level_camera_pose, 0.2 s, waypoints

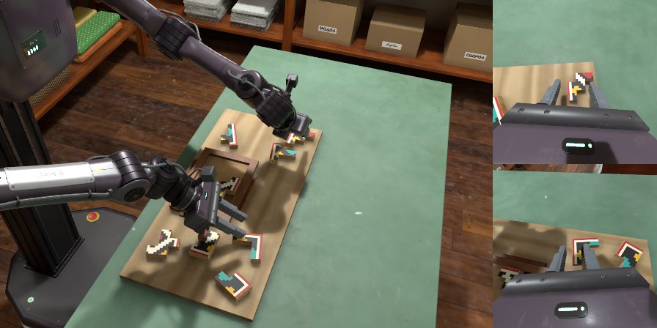R -1 782 620, 78 63 -5, -6 0 -100, 33. L 139 782 942, 32 75 58, 88 0 -48, 55. Base. Camera 1668, 1 70 72, 100 -2 0
R500695405578563495494500400033 L535696486532575558588500452055 B500500500

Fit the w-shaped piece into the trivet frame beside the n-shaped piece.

R500696405578563494493500400033 L536696484525574562593500463055 B501499500
